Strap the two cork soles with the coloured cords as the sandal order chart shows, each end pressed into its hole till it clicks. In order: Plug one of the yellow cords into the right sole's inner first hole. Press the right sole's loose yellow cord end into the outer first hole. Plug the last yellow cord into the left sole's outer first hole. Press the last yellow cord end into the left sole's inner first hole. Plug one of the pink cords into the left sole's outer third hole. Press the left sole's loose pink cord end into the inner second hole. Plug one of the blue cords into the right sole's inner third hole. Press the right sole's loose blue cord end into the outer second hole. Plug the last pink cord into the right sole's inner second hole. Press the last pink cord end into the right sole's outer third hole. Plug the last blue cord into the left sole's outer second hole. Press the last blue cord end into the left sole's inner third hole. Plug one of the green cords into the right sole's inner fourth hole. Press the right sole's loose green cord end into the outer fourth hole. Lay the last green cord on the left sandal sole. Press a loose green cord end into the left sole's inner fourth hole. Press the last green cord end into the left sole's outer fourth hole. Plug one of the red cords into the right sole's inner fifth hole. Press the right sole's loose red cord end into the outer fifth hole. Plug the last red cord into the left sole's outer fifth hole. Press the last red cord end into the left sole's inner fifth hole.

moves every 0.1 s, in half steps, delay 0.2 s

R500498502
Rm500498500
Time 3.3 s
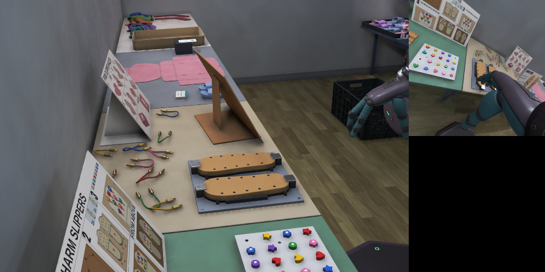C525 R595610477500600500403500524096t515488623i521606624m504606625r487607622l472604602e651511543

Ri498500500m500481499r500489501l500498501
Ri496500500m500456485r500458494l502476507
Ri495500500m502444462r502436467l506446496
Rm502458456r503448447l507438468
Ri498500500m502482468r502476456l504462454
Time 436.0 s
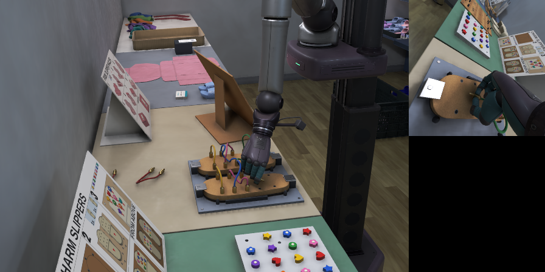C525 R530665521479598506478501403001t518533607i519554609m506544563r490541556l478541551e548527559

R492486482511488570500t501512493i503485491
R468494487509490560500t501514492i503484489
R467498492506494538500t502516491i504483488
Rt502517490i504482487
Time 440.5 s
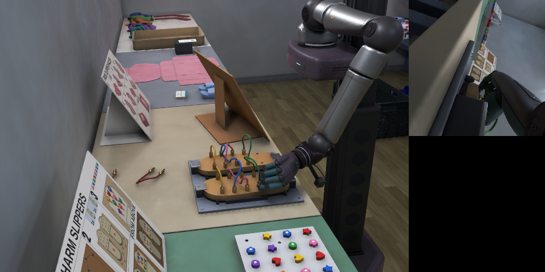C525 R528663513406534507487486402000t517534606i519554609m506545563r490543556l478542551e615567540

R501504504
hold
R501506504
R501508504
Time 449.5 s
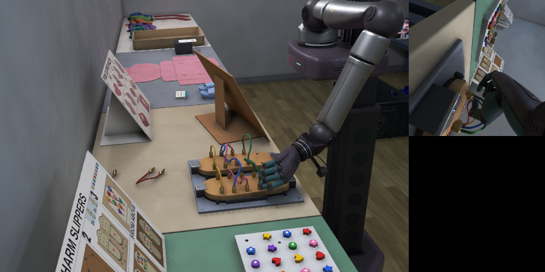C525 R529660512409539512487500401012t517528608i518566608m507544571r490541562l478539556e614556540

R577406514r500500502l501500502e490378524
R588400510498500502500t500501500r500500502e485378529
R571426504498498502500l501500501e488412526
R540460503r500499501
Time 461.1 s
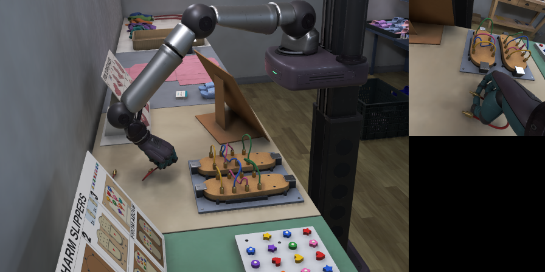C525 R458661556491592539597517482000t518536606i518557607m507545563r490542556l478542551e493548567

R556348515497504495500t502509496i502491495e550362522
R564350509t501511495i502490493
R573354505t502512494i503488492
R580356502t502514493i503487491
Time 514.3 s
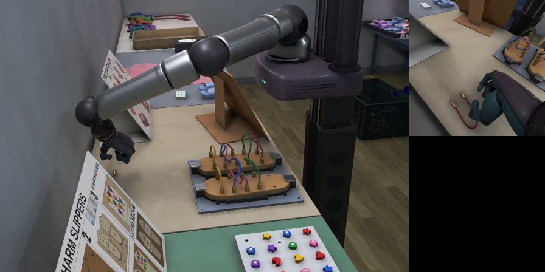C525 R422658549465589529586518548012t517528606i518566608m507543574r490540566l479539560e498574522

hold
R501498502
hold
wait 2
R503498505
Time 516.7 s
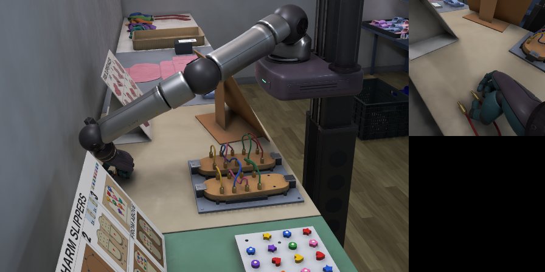C525 R418675556464589529583516553009t517530606i518564607m507543574r490540566l479539560e493587531

Rt500502500
Rt500499500i500496501
Rt500500499i500499500
Rt501507496i501493496m500500498r500501498l500501498
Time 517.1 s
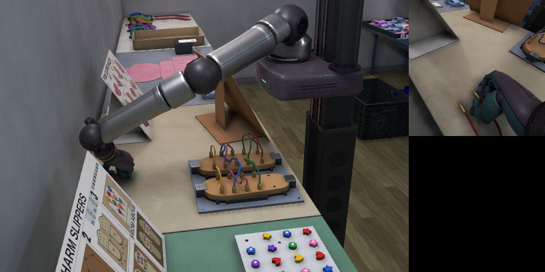C525 R418675556464589529583516554004t517533606i518560607m507543574r490540566l479539560e493587530

Rt502515493i503487493m500500497r500500497l501500497
Rt502516492i503486492m500500497
Rm500500497r500500497l501500497
Rt502516492i498487493m500500497r500500497
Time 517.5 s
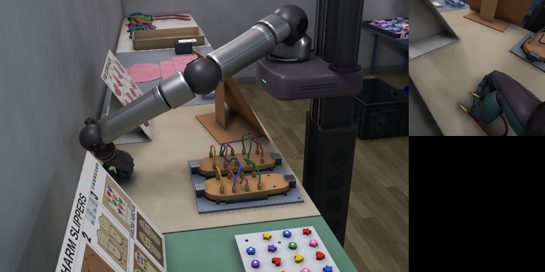C525 R418676556464589528583517554000t518535605i520557606m507543572r490540564l479539558e493587531

Rm500500497l500500498
Ri502486492m500500497r500500497l500500498
hold
Rt503515491m500500497r500501497l500501498
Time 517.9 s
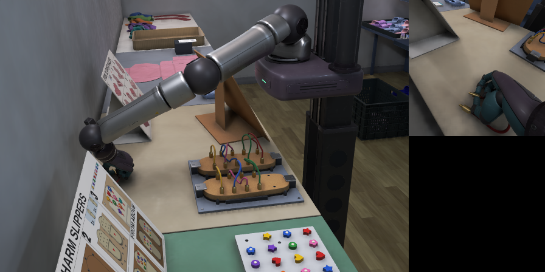C525 R418676556463589528583517554000t517536606i522557607m507543568r490540561l479539555e493587530

hold
hold
Rm500501498r500501499l500501498
hold
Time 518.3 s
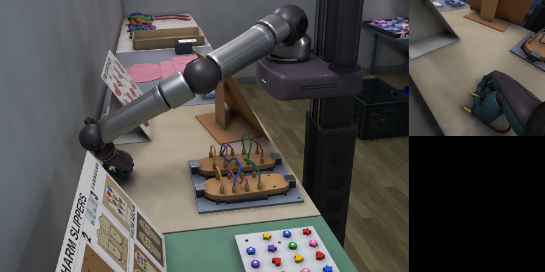C525 R418675556463589529583517554000t517536606i519556607m507543565r490540558l479540553e493587530

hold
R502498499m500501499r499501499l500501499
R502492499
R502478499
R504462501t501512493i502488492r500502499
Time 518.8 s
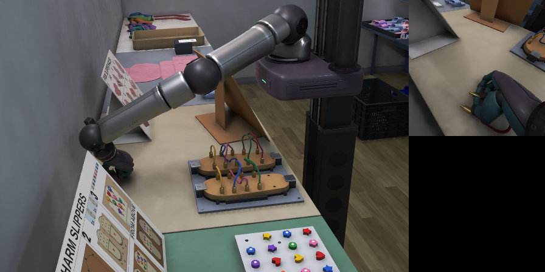C525 R418675556464589528583517554000t517536605i519556607m507545563r490542557l478542551e493587530

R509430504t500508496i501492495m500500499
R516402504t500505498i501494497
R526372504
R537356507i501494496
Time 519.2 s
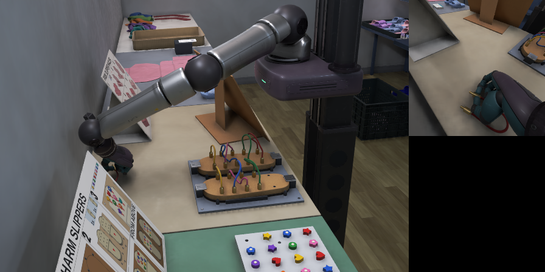C525 R419668556463589528583517554000t517536605i519557607m507545562r490543556l478542550e496580525

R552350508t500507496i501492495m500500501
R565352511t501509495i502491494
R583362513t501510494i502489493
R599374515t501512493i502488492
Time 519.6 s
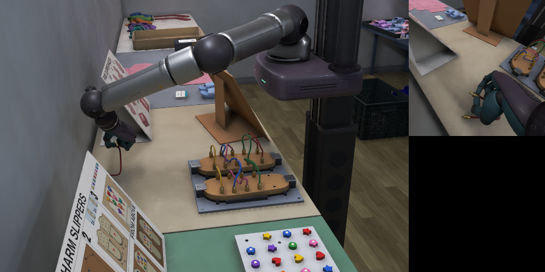C525 R425645557463589528582518554000t516536606i519557607m507545562r490544556l478542550e506562514

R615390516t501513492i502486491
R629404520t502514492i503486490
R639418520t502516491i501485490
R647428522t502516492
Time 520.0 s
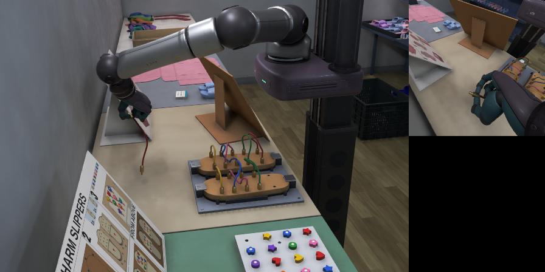C525 R441624559463589527582518554000t516536605i521557607m507545563r490544556l478542550e523546506

R649436522
R651438523
R649436522i504483489
R647434520
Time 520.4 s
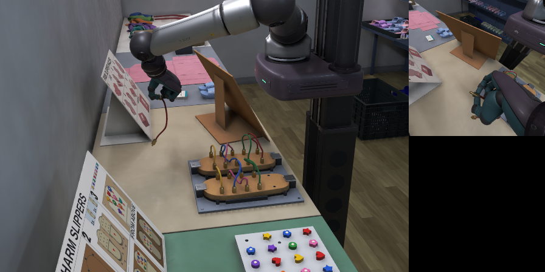C525 R465612562463589527582518554000t516537606i518557608m507545563r490544556l478542550e545534502

R645428521
R641420520
R635412521e656484534
R623410518e649534520
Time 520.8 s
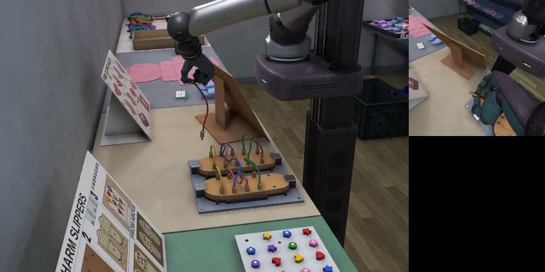C525 R490600565463589527582518554000t516537606i518557608m507545563r490544556l478542550e570523507

R586434512e605552506
R546464506e553540500
hold
Rt501513493i503485489
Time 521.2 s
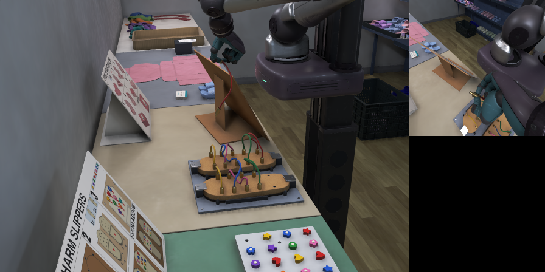C525 R509587567463589527582518554000t516537606i518557608m507545563r490544556l478542550e590527510

R498498501t500509496i502489492m500500499
Rt500506497i502491494
Ri501492494
hold
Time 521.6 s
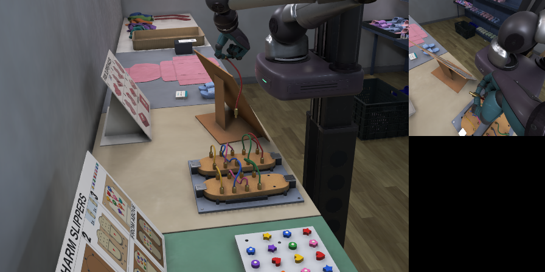C525 R510587568463589528583517554000t516536606i519557608m507545563r490544556l478542550e590528509

R498500501
hold
hold
hold
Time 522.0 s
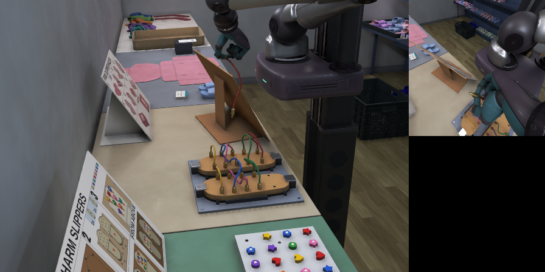C525 R510586567463589528583517554000t515536606i519557608m507545562r490544556l478542550e590528509

hold
hold
hold
Re499510496
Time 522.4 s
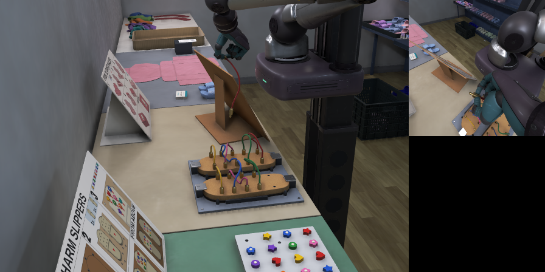C525 R509587567463589528583517554000t515536606i519557608m507545562r490544556l478542550e589528509

Re497534485
Re496556474
Re493572470
Re490572471
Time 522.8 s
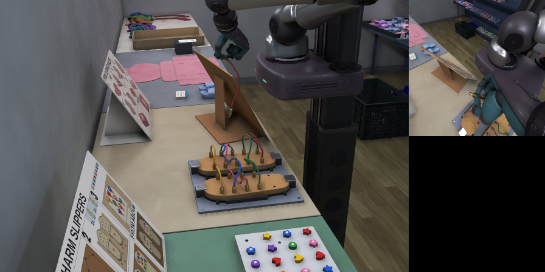C525 R509587567463589528583517554000t515536606i519556608m507545562r490544556l478542550e589533507

hold
hold
hold
hold
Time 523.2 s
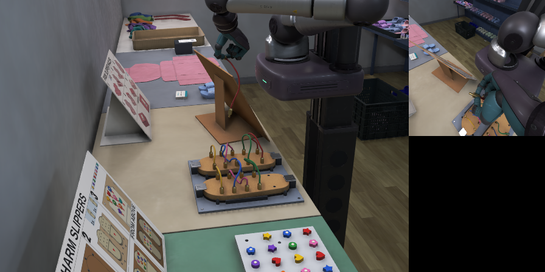C525 R509587567463589528583517554000t515536606i519556607m507545562r490544556l478542550e588541503

B498500500
B492499500
B481498500
B469497500
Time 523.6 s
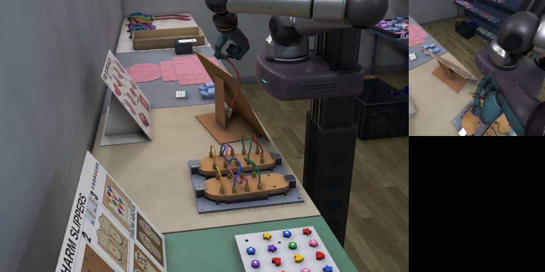C525 R510587567463589528583517554000t515536606i519556607m507545562r490544556l478542550e589542504

B457496499
B448494499
B441493499
B436493500
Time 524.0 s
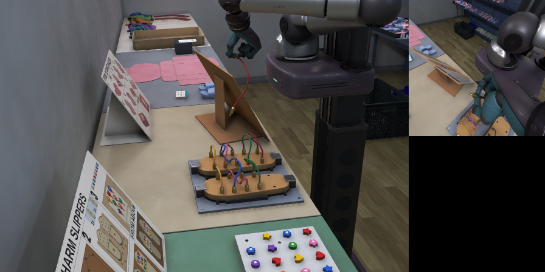C525 R524587571463589528583517553000t515536606i519556607m507545562r490544556l478542550e605542508

B433493499
B433493499
B435493499
R500500502 B440494500
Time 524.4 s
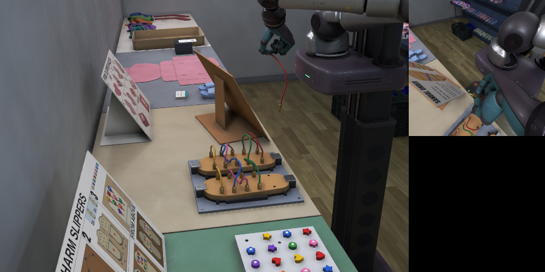C525 R550587578463589528583517553000t515536606i519556607m507545562r490544556l478542550e632541514

B446495500
B454495499
B464496499
B476497500
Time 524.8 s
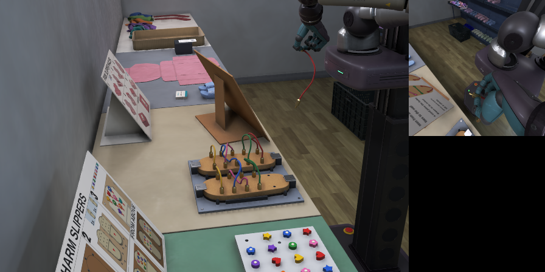C525 R572586583463589528583518553000t515536606i519556607m507545562r490544556l478542550e650542518

B489499500
B498494499
B502483499
B503474498
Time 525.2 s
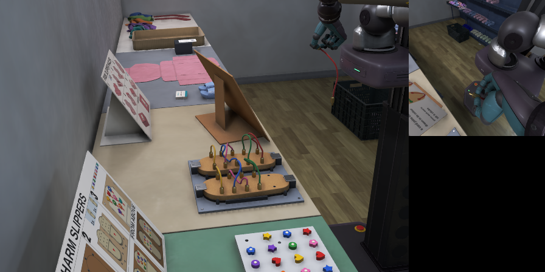C525 R583586585463588528583518553000t515536606i519556607m507545562r490544556l478542550e661542521

B502475498
B501486499
hold
hold
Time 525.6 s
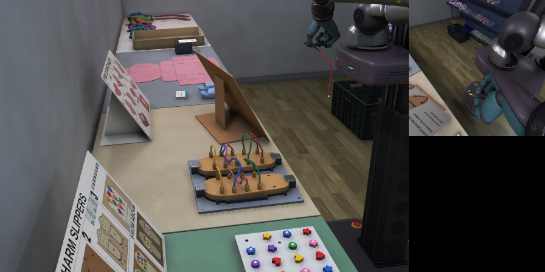C525 R580587596464589528583517552000t515536606i519556607m507545562r490544556l478542550e658541530

hold
hold
hold
hold
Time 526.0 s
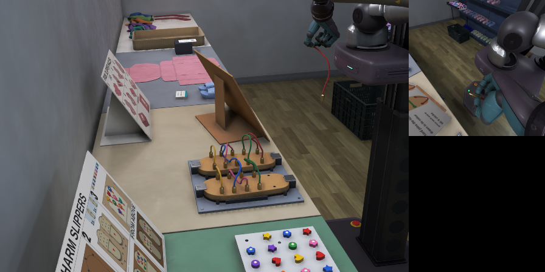C525 R581587594463589529583517553000t515536606i519556607m507545562r490544556l478542550e659542530

hold
hold
hold
hold
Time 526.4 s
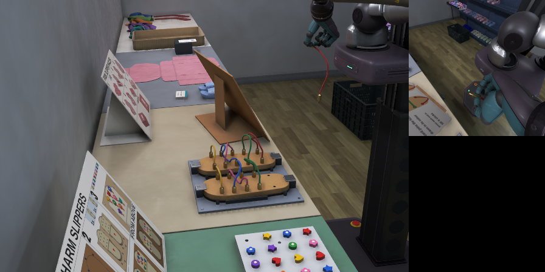C525 R581587595463589529583517553000t515536606i519557607m507545562r490544556l478542550e658542530

hold
hold
hold
hold
